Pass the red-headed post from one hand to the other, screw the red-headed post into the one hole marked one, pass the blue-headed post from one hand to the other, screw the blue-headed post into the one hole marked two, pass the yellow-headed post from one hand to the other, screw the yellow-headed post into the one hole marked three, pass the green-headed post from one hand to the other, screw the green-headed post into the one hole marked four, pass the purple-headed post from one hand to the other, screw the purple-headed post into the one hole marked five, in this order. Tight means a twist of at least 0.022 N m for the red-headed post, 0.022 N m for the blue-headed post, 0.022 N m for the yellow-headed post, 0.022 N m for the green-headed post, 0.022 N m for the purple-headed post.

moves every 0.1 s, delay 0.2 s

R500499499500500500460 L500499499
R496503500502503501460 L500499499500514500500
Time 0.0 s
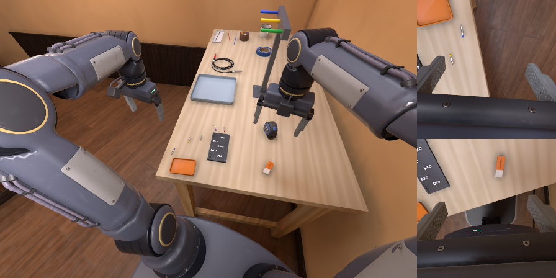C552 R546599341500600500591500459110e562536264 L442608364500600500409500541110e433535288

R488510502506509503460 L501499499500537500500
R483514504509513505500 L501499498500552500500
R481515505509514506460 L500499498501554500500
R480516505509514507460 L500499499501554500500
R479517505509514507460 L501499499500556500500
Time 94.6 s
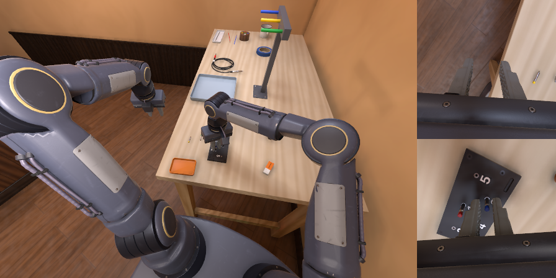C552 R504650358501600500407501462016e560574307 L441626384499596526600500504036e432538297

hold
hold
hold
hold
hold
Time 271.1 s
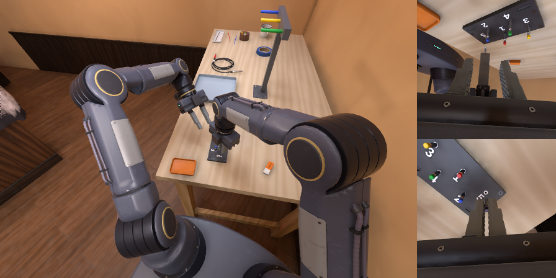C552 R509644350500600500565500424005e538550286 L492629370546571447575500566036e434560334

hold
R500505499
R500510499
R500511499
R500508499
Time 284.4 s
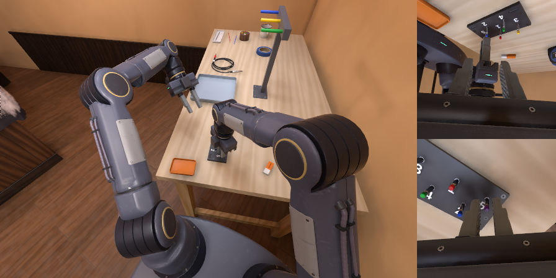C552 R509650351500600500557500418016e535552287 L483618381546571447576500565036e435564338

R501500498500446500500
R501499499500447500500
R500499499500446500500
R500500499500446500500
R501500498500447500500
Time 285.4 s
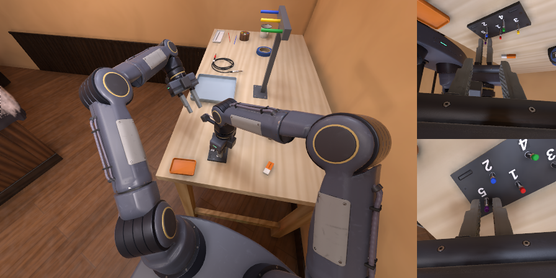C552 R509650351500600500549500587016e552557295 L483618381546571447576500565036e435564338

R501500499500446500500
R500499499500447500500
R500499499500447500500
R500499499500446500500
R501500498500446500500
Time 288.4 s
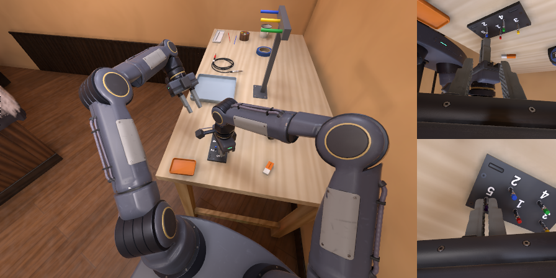C552 R509650351500600500476500597005e559561298 L483618381546571447576500565036e435564338

R499499499501554500500
R499499499501554501500
R499499499500553501500
R499499500500553500500
R499499500501553500500
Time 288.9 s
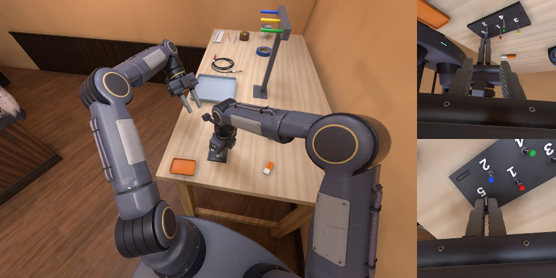C552 R509650350500600500570500572005e552557295 L483618381546571447576500565036e435564338

R500499500501554500500
R500499500501554500500
R500499500501554500500
R500499500501553500500
R500499500501554500500
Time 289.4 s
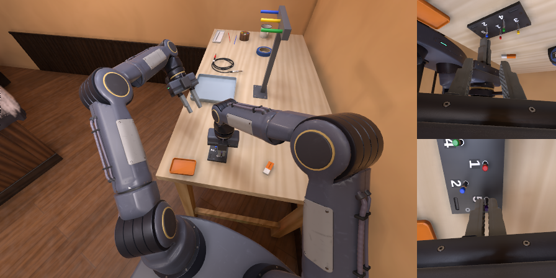C552 R509650350500600500598500480005e543553291 L483618381546571447576500565036e435564338

R500499500501553500500
R500499500501554500500
R501499499500555500500
R501499499500554500500
R501499499501554500500
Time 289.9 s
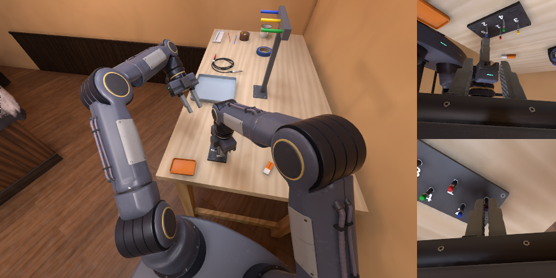C552 R509650351500600500535500406005e534552287 L483618381546571447576500565036e435564338

R501499499501553499500
R501499499500553500500
R501499499500553500500
R500499499500549499511
R500499499500531499500
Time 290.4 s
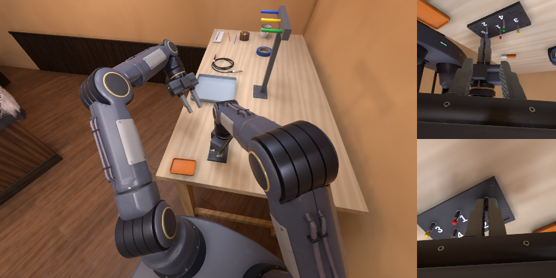C552 R509650351499600500438499421005e524553284 L483618381546571447576500565036e435564338

R500499498500512500500
hold
R501500499
hold
hold
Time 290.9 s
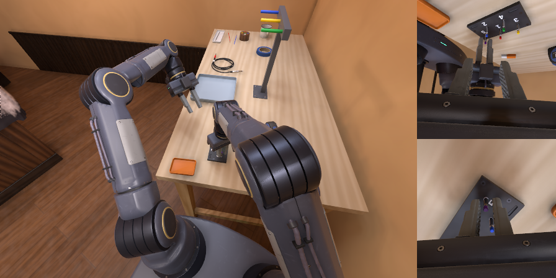C552 R509650351500600500413500450016e519554282 L483618381546571447576500565036e435564338

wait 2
R500499499500477500500
R500499499500455500500
R501499499501446500500
R501499499500446500500
R501499499500446500500
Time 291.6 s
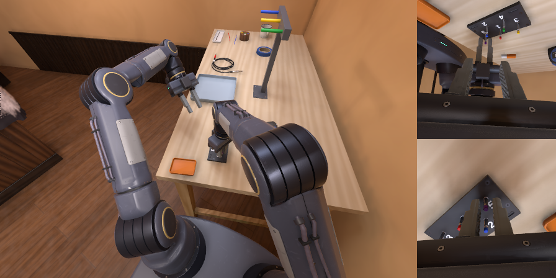C552 R509650351500600500434500424016e522553284 L483618381546571447576500565036e435564338

R501499499500447501500
R500499498500446501500
R500499498500447500500
R500499499500447500500
R501499499500447500500
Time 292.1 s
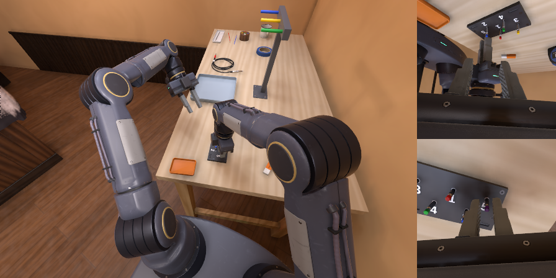C552 R509650351500600500530500405016e533552287 L483618381546571447576500565036e435564338

R501499499500447500500
R500500499500447500500
R500500499500446500500
R500499499500447500500
R501499498500447500500
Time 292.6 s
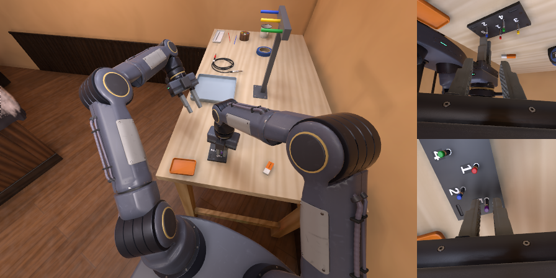C552 R509650351500600500597500475016e542553290 L483618381546571447576500565036e435564338

R501500498500446500500
R500500499500446500500e518509509
R500499499500447500500
R501499499500447500500
R500499499500446500500
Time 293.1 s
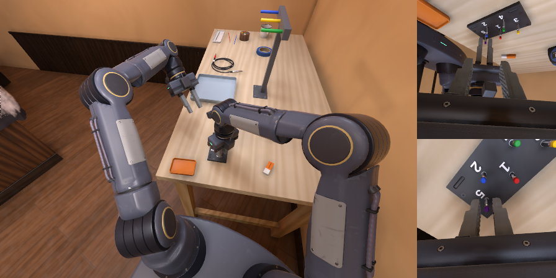C552 R509650351500600500573500569016e551556294 L483618381546571447576500565036e435564338

R500499499500447500500
R500500499500447500500
R501500499500447500500
R501499499500447500500
R501499499500445500500
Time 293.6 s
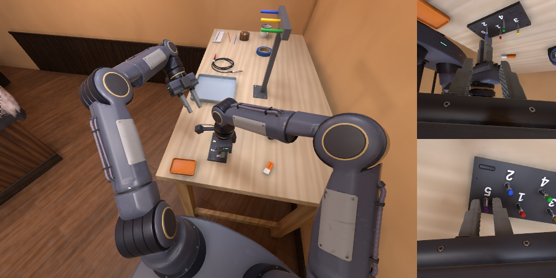C552 R509650351500600500480500598016e558561298 L483618381546571447576500565036e435564338

R500500499500447500500
R500499499500447500500
R500499498500446501500
R501500498500446501500
R501500499500450500500
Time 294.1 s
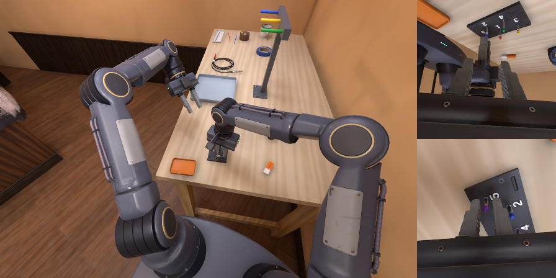C552 R509650351501600500407501536016e564566301 L483618381546571447576500565036e435564338

R500499499500468500500
hold
hold
R501499499501500500484
hold
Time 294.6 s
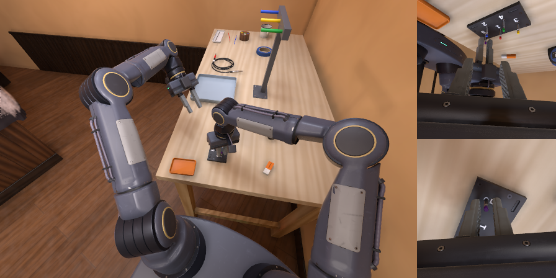C552 R509650350500600499405500468016e567570303 L483618381546571447576500565036e435564338

hold
hold
hold
hold
R500500499500504500500
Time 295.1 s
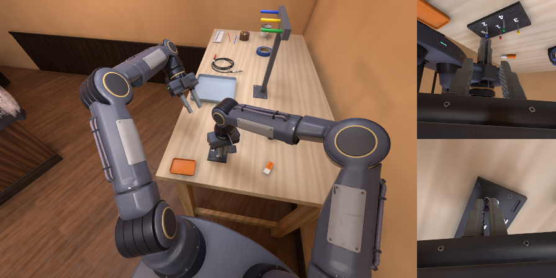C552 R509650351500600500405500468006e567569303 L483618381546571447576500565036e435564338

R500500499500523500500e498500500
R500500499500542500500
R500500499500552500500
R500500499500554500500
R500500499500554500500
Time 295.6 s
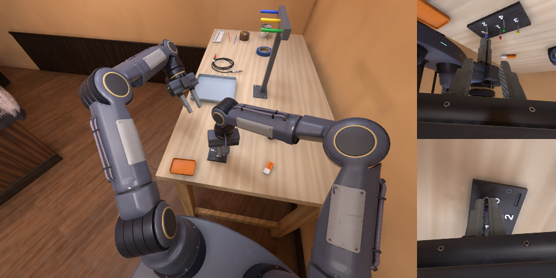C552 R509650351500600500400500500005e566568302 L483618381546571447576500565036e435564338

R500500499500554500500
R500500499501553500500
R500500499501553500500
R500500499500554500500
R500500499500554500500
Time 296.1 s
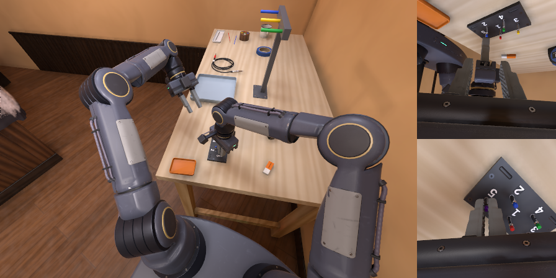C552 R509650351500600500447500585005e561562299 L483618381546571447576500565036e435564338

R500500499500554500500
R500500499500553500500
R500500499500553500500
R500500499501553500500
R500500499501554500500
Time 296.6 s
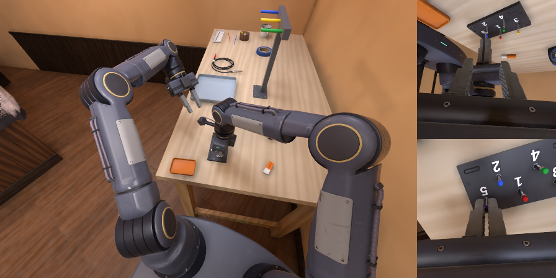C552 R509650351500600499545500589005e553557295 L483618381546571447576500565036e435564338

R500500499500553500500e488496496
R500500499500554500500
R500500499500554500500
R500500499501553500500
R500500499501554500500
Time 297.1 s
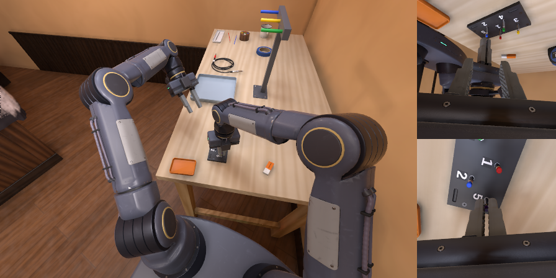C552 R509650351500600500600500509005e546554292 L483618381546571447576500565036e435564338

R500500499500554500500
R500500499500553500500
R500500499500555500500
R500500499501555500500
R500500499501554500500
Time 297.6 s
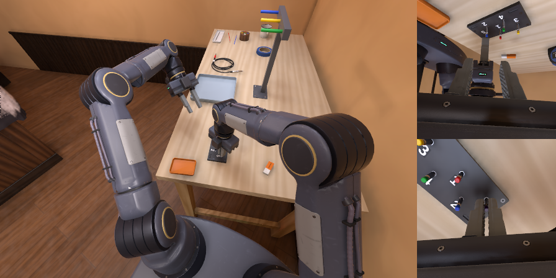C552 R509650351500600500562500421005e537552288 L483618381546571447576500565036e435564338

R500500499500553500500
R500500499500553500500
R500500499500554500500
R500500499500554500500
R500500499500549500511
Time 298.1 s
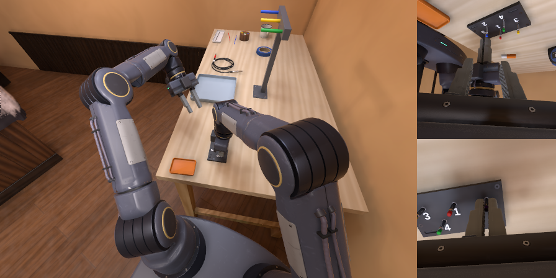C552 R509650351500600500466500406005e527552285 L483618381546571447576500565036e435564338

R500500499501531500500
R500500499501512500500
R500500499500502500500
hold
hold
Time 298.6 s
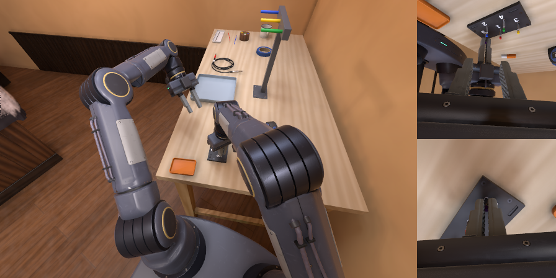C552 R509650351500600500413500450009e520554282 L483618381546571447576500565036e435564338

hold
hold
R501499499500477500500
R501499499500454500500
R501499499500447500500
R500499499500447500500
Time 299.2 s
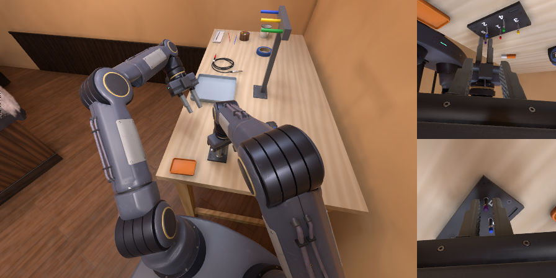C552 R509651351500600500421500439016e521553283 L483618381546571447576500565036e435564338

R500499499500447500500
R500499499500446500500
R501499499500447501500
R501499499500447501500
R501499499500447500500
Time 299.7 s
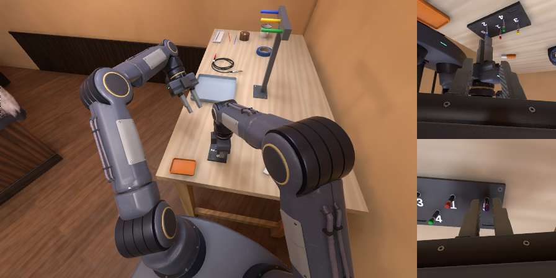C552 R509650351501600500510500401016e531552286 L483618381546571447576500565036e435564338

R500499498500446500500
R500499499500446500500
R500500499500446500500
R500500499500447500500
R501499498500447500500
